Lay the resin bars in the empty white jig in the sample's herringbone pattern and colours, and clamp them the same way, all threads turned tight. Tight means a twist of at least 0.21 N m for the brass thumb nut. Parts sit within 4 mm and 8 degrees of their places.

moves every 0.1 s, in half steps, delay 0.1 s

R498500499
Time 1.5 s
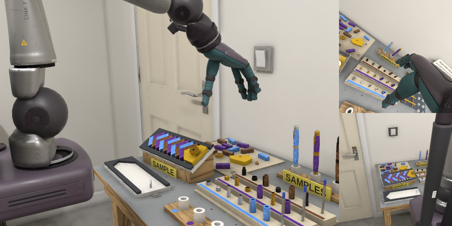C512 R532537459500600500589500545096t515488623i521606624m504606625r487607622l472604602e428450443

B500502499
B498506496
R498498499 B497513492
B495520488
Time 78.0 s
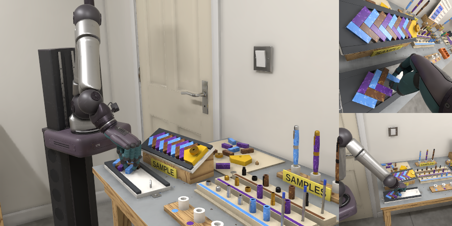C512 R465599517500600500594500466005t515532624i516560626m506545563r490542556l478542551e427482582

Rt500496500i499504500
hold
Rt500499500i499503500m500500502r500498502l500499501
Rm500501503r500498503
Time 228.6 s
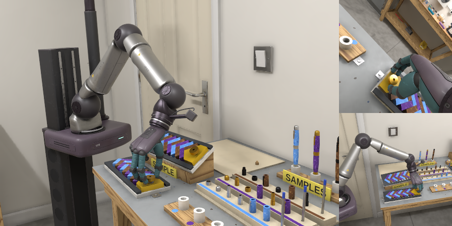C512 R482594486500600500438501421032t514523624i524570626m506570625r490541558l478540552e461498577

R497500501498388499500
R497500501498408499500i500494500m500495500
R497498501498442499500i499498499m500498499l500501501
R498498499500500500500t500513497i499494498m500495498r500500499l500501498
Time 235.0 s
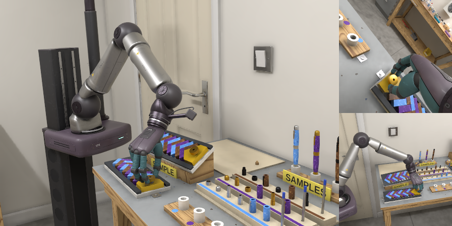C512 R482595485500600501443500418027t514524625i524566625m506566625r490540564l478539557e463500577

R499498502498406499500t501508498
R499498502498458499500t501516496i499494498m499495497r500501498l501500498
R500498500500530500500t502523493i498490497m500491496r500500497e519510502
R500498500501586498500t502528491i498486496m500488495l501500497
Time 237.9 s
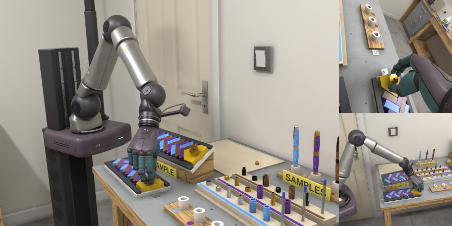C512 R482595486500600500486500401023t516527625i524565625m506565626r490540566l479539560e451491578

R498498499500562500500t501522492i499492497m500492496r500500497l500500497e548526505
R498498499500610500500t500521493i499491497m500492496r500500497l501500497
R496498498500634500500t501521493i499490497m500491496r500500497l501501498
R496498498498642499500t502522493m500490497r500500497l501501498
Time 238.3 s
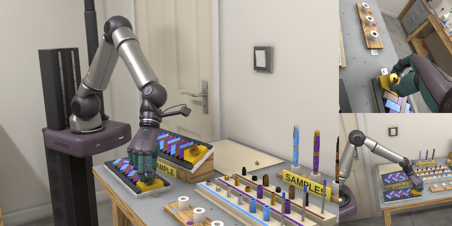C512 R483595486500600500453501412020t515529624i524564625m506564625r490540563l479539556e461498578

R496498498500644500500t503522493r500500497l500500498
R497498501500644500500t504522493i498493498m499491497r500500497l500500498
R497498501502642501500t504520494m499492497l500500498
Rt502510497i499497499m500496498r500500499l500500499
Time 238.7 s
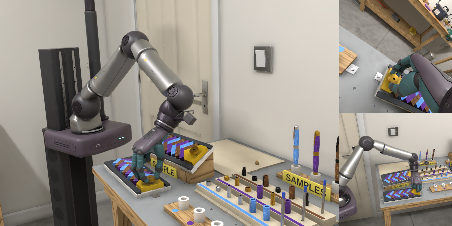C512 R483595486501600499403501475019t514529624i523563625m506564625r490540559l479540554e472514568

R496498500502504501500t499500500i501499500m501500500r500500501l500500501
R496496500500424500500t500497500i501501500m501502500e483442549
R497496503500378500500t500496500i500504500m500504500
R498496504499364502500t500496500i500506500m500505500r500500502l500500502
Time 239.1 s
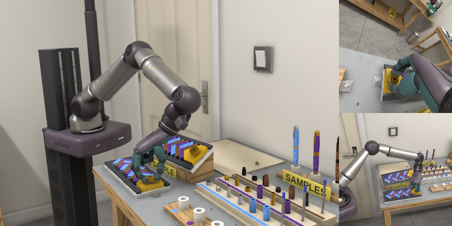C512 R482595485501600500403501476024t514526625i524564625m506566625r491540560l479540554e471509571

R498498504499358502500t500497500l501499502
R499500502500358500500t501506499i500499500m500498499r500500505l500499505
R499502502500358500500t503521495i499491498m500490497r499500503l500500502
R499500502498384499500t501506500i500496500m500495500r499500503l500500503
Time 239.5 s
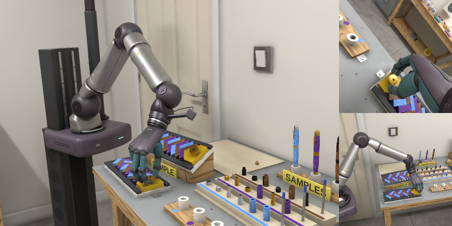C512 R482595485500600501452501412027t515526624i524568625m506568625r491540564l479539558e458495579

R497498501496428498500t500498500i500498501m500501501r500500502
R497498501498494499500t499511497i499497499m500497499r500500501l501500500e490496498
R497500501500560500500t501528490i498489496m499489495r500500497l500500497
R498498499500608500500t502532487i498487495m499486494l501500497
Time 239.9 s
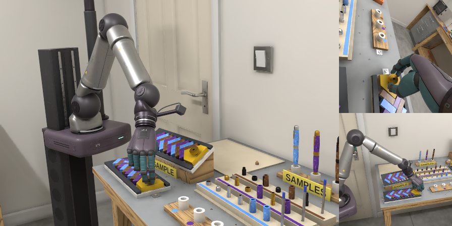C512 R482595486500600500485500401021t516528624i523564625m506565624r490540566l479539559e453492579

R496498498500632500500t503526490i499490497m500489496r500500497l501500497
R496498498498642499500t504528489i498488496m500489495r500500497l501501498
R496498498499644502500t504529488m500488495l500500498
R496498498499644502500r500500497l500500498
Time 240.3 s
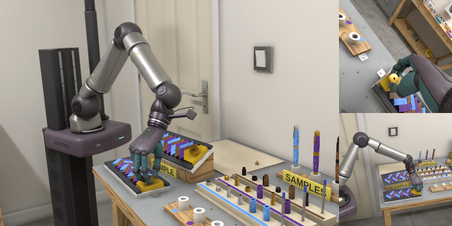C512 R483595486501600500422500438019t514530624i524564624m506564624r490540561l479540555e469505575

R496498500502642501500t504526490i498490497m500489496l500500498
R496498500502616501500t505524491m500490496r500501497l500501498
R495498502502572501500t505522492i499491497l500501498
Rt504521493i499491497m499491496
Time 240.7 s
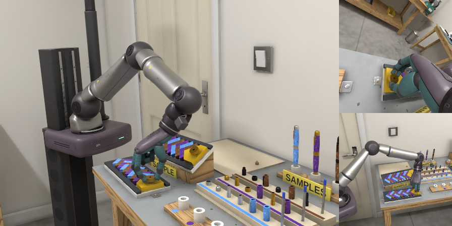C512 R483595486500600500400500509019t514530624i523564625m506565624r490540558l478540553e474520562

Rt504520494i499492498m499492497r500501499l500501499
R496498500501504498500t503519493l500501499
Rt503519494m500493498r500501499
Rr499501499
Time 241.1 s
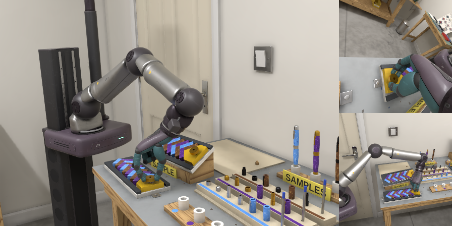C512 R483595486500600500401500517019t516530624i524564625m505564624r490541557l478541551e474521561

R496498500500496500500t502514496i499494498m500495498
R496498500500464500500t501505499i500498499m500498499r500500501
R496498500500428500500t500499500i500501500m500501500r501499501e491446551
R497498501500402500500t500497500i500504500m500503500
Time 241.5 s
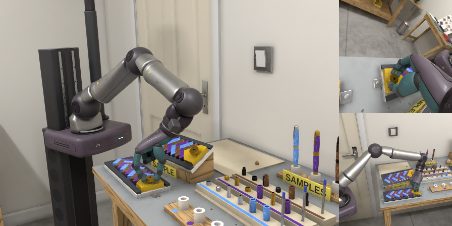C512 R483595486500600500400500506021t516528624i524565625m505565625r490542557l478542551e473517565

R497498501500390500500t500497499i500505500m500505500
R499498502500388500500i500503500m500503500
R499498502500386500500
R499498502498386499500
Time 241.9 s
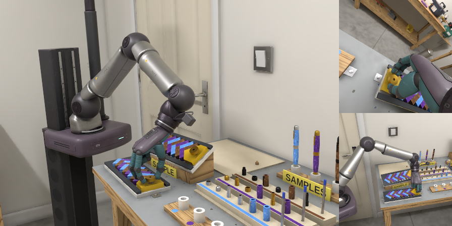C512 R482595485500600500416500446029t516525623i524569625m505569625r491541557l478542551e467504576

R499498502498386499500t499503501i500497501m501496501r499499509l501498509
R498498504498388499500t499502501
R499500502498394499500t499503500i500496500m501496500
R497500501498426499500t500503499i500498499m500499499l500500501
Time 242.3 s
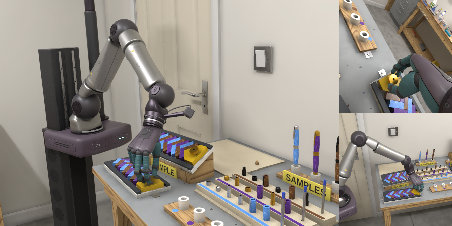C512 R482595486500600500468500405025t515526624i524566626m506566626r490540565l479539559e455493579

R498498499498468499500t501517496i499492498m499492497r500501498l500500498
R498498499500532500500t503529490i498486496m499487495r500500497
R498498499500588500500t504537484i497482493m499483492r500500497l501500497e567538505
R498498499500624500500t503534485i497484494m500485493r500500497
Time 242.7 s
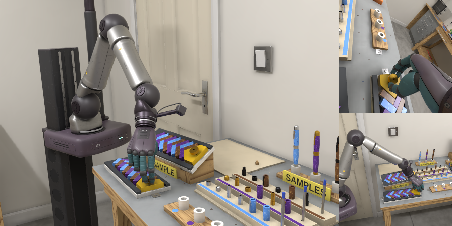C512 R482595486500600500479500402019t515529624i524563625m506563624r490540564l479539558e456494579

R498498499498640499500t503531487i498485495m500486494r500500497l501501498
R498498499498642499500t503527490i499487496m500488496r500500497l500500498
R497498501500644500500t503524492i499489497m499490496r500500497l500500498
R497500501500644500500t504519494i498492498m499491497l500500498
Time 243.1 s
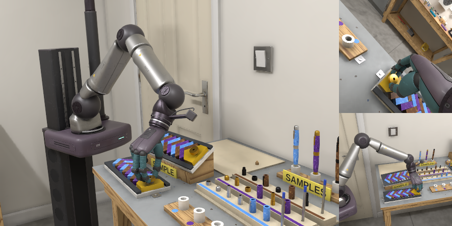C512 R482595486501600500416500446019t513529624i524562625m506563625r490540560l479540555e470507574

R497500501502628501500t503513497i499495499m500494498
R497500501502550501500t501504499i500498499m501498499r500500501l500500501
R497498501502462501500t500499500i500501500m501501500
R497498501500396500500t500497500i500503500m500503500
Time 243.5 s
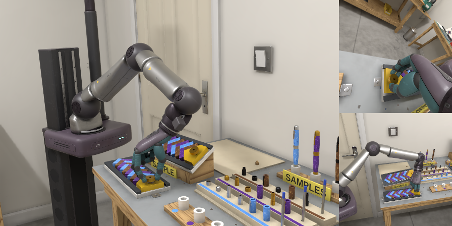C512 R482595485500600500400500499021t513528624i524563625m506564625r490540559l478540554e474516567

R497498501500368500500t500496500i500505500m500505500e455404574
R499498502500360500500t501495500i500506500m500506500r500500502l500500502
R498498504500358500500t502501500i499500500m500499500r500500506l501499505
R500500504500358500500t502513498i499493499m500493498r500500504l501499504
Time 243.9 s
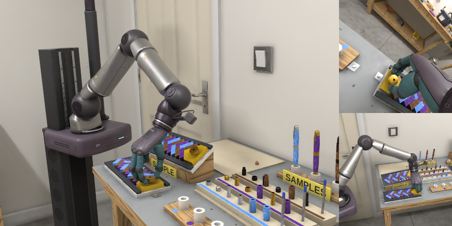C512 R482595485500600501427501431032t514522624i524569625m507570625r490540561l478540556e464500578

R498500504498366499500t503528492i498486496m499486495r500501500l501500500
R499498502496406498500t500504499i500499500m500499500r500500501l500500501
R497496501496458498500t501517495i499493498m500494498r500501500l500500499
R498498499498530499500t502530488i498485495m500487495r500501498l500500498
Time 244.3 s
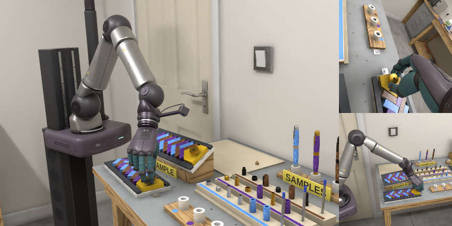C512 R482595486500600500488500401021t516528624i524565625m506565624r490540565l479539559e451491579

R498498499500586500500t503535484i497482493m499484492r500500497e569540506
R498498499500624500500t503535485m499484493r500500497l501501497
R496498498500638500500t503532487i498484495m499485494r500500497
R496498498499642502500t503529489i499486496m500487495l501501498
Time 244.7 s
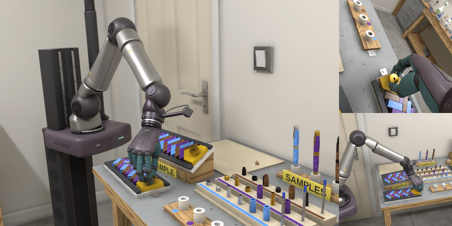C512 R483595486500600500444501417019t515530624i523563624m506563624r490541561l479540555e464500579

R496498500499642502500t503526490i498488496m500489495r500500497l500500498
R496500500500644500500t504522492i498492497m500491496l500500498
R497500501500636500500t504517495i498494498m499493498r500501497l500500498
R497500501502596501500t503514496i499495498m500494498l500501498
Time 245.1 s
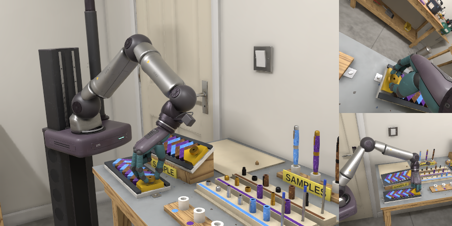C512 R483595486500600499401500485019t514529624i524563625m506564625r490541558l479540553e474516567

R497498503502552501500t503513497
Rr499501499
Rt503516495i499493498m499492497l500501500
R497500501t502517495m499492497r499501499
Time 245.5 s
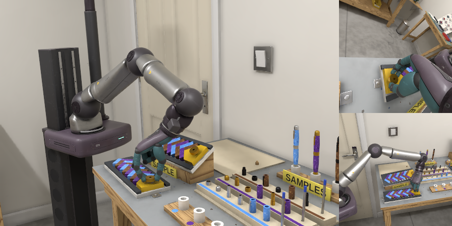C512 R482595486500600499402500517020t515529624i524564625m507564625r490542556l479541551e474521562

Rt502517495i499492498
R497498501500480500500t501509498i499496499m500496499
R497498501500444500500t500499500i499500500m501500500
R497498501500412500500t500498500i500502500m500502500
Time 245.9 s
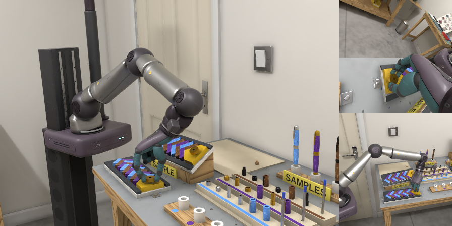C512 R482595486500600500401500512020t515528624i524564625m506564625r489543556l478542551e474519564

R497498501500394500500t500496500i500504500m500505500e477422568
R497498501500390500500i500504500
R499498502500388500500
R499498502500386500500t500499500
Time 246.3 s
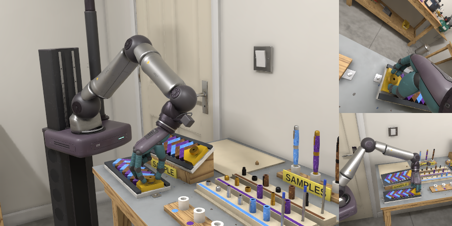C512 R482595485500600500412500453029t515524624i524568625m506569625r489543556l478542551e469506575

R499498502500386500500t500499500m500501500r500499502l500499502
R499498502498386499500t500506500i500496500m500496500r501498510l501497509
R499498502498388499500t500505500
R499498502498408499500t500505500i500496500m500496500
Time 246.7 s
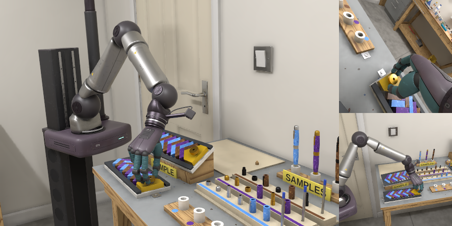C512 R482595486500600501460501408026t515526624i524566625m506567625r490540562l479539557e457494580

R497498501498444499500t500504499i500499500m500499500l500500501
R498498499498500499500t501517495i499493498m500494498r500500498l500501498
R498498499500562500500t502528490i498487496m500489495r500500497l501500497
R499498497500608500500t503530488i498486495m500488494l501500497e586552502
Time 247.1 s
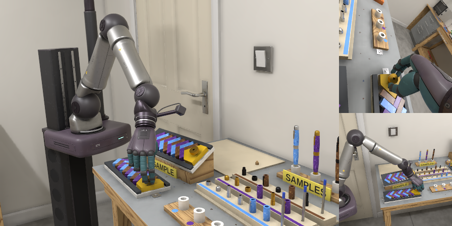C512 R482595486500600500485500401021t515529624i524565625m506564625r490541564l479539558e455493580

R498498499500634500500i498485495m499487494r500500497l501500497
R496498498498642499500t504528490i498487496m499488496
R496498498497644501500t504526490i498488496m500489496r499500497l500500498
R496498498499644502500t503525491i498489497m500491497r499500497l500500498
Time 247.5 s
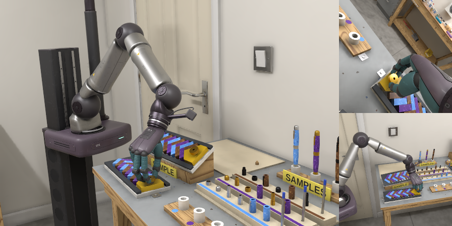C512 R483595486501600500422501438019t515529624i524563625m506563624r491540561l479539555e470506576

R498498499500644500500t503521493i499491497m500493497l500500498
R497498501502592501500t502511497i499495498m500496498r500500499l500500499
R496498500502504501500t501500500i500499500m500499500r500500502l500500501
R496496500500424500500t501498500i500502500m500501500
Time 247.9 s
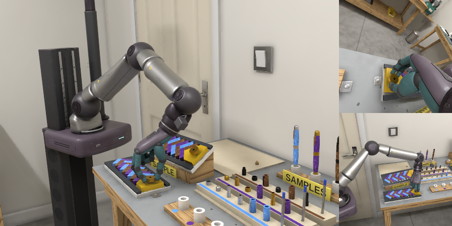C512 R483595486500600500400500502020t513529624i524564625m506565625r490540559l479539553e475518566

R497496501500378500500t501496500i500504500m500503500e465410576
R497498503500364500500t500495500i500506500m500506500r500500502l501500502
R498498504500360500500t500496500r500500502l500500503
R499498502500358500500t500502500i500497501m500496501r500500505l500500505
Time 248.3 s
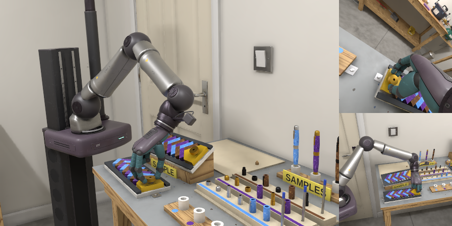C512 R482595485500600500420500439031t514523624i524569625m506569625r490540561l479539555e467502578

R501500503500358500500t501502500i500497500m500496500
R501500503498384499500i500495500m500495500
R499498502496428498500t501506499m500498499l501500500
R499498502498494499500t501519495i499492498m500492497r500500498l501500498
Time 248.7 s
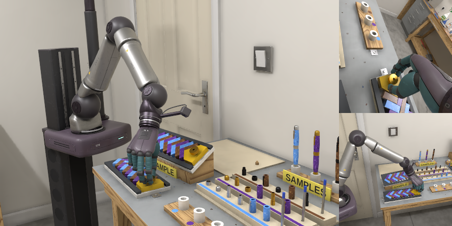C512 R482595486500600501485501401025t515525624i524565625m506565625r490540566l478539560e452492579

R497498501500560500500t500501500i500499500m500499500r500500501l501500500
R498498499500608500500t501514497i499492498m500493498r500500499l500500499e585552504
R498498499498632499500t503527490i498486495m500487494r500500497l500500498
R497498501497642501500t505532487i497484494m500485493r500500497
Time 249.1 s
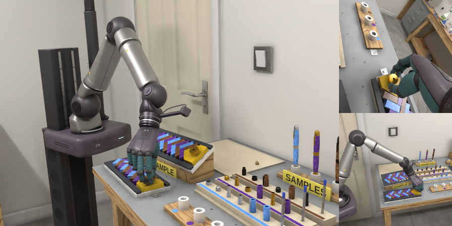C512 R482595486500600501453501412020t514528624i524563625m506563625r490540565l479539559e463498580

R497498501499644502500t505528489i498487495m499488494r500500497l501500497
R498498499500642500500t505526491i498487496m499487495r500500497
R498498499500642500500t505523493i498489497m499489496l501501498
R497498501500616500500t505519494i498491497m500491497r500500497l500500498
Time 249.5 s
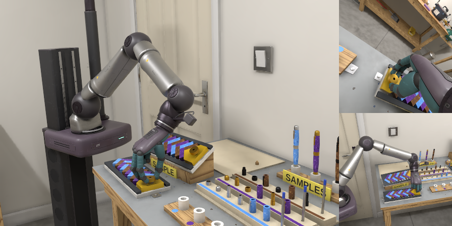C512 R482595486500600499403500475019t513529624i524562625m506563625r490540561l479539555e474515569

R497500501502572501500t505515496i498492498m500492497l500500498
Rt505512497i499494498m500494498r500501497l500500498
Rt504510498l500501498
R497500501501504498500t503509498i499495498m500495498
